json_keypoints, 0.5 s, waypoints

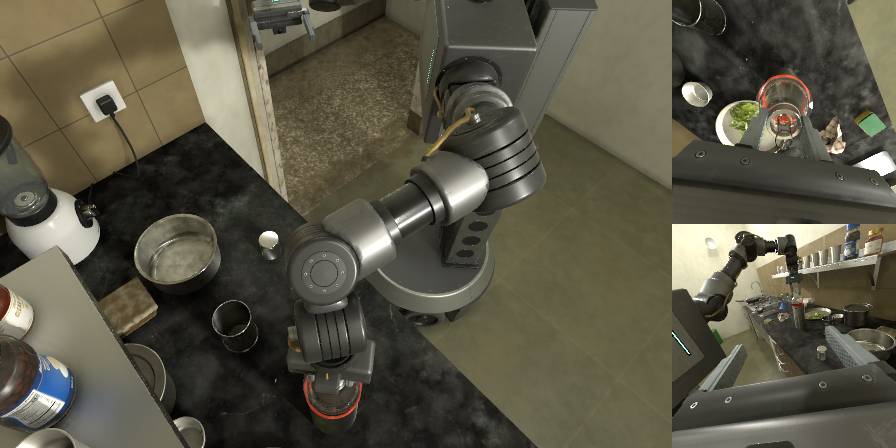R 463 33 342, -32 94 -7, 95 32 2, 110. L 310 753 268, 0 0 -100, -100 9 0, 43. Camera 288 935 967, 4 -55 -84, -100 -6 -1
{"right": {"points": [501.5, -80.1, 350.5, 401.6, 12.4, 340.5, 524.6, 54.3, 343.8]}, "left": {"points": [309.9, 752.9, 388.2, 278.8, 755.6, 268.1, 341.4, 750.2, 268.2]}}

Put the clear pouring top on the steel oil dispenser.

{"right": {"points": [501.4, -80.1, 350.6, 401.6, 12.3, 340.6, 524.6, 54.2, 343.8]}, "left": {"points": [310.5, 751.7, 363.0, 284.2, 751.9, 243.0, 337.1, 751.5, 243.1]}}
